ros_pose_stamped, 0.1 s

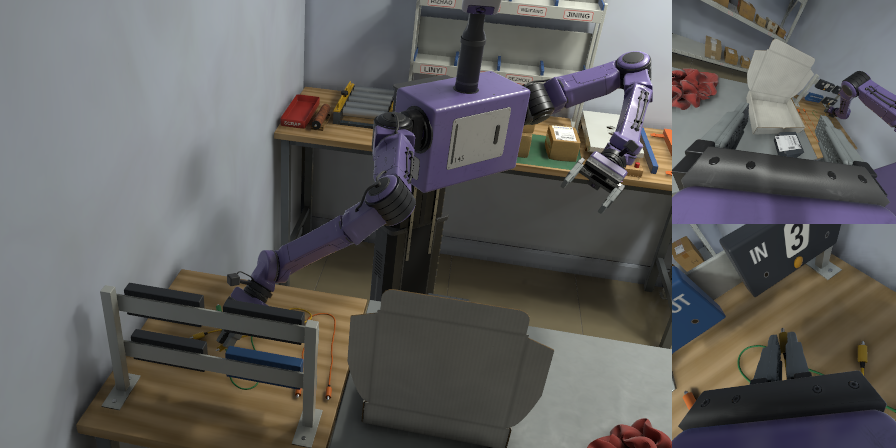R 207 -777 76, 24 -72 -66, -95 -31 0, 13. L 461 53 397, 31 -92 -25, -87 -38 32, 94. Base. Camera 1415 -1247 1222, -72 45 -53, 51 86 4
right_pose: {position: {x: 0.2073, y: -0.7773, z: 0.0760}, orientation: {x: 0.737, y: -0.534, z: 0.336, w: 0.243}}
right_gripper: {position: 0.0125}
left_pose: {position: {x: 0.4605, y: 0.0531, z: 0.3971}, orientation: {x: 0.710, y: -0.348, z: 0.432, w: 0.434}}
left_gripper: {position: 0.0940}
base: {forward: 0.0000, left: 0.0000, turn_left: 0.000}

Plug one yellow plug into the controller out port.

right_pose: {position: {x: 0.2347, y: -0.7687, z: 0.0943}, orientation: {x: 0.791, y: -0.449, z: 0.362, w: 0.204}}
right_gripper: {position: 0.0000}
left_pose: {position: {x: 0.4605, y: 0.0532, z: 0.3969}, orientation: {x: 0.710, y: -0.348, z: 0.432, w: 0.434}}
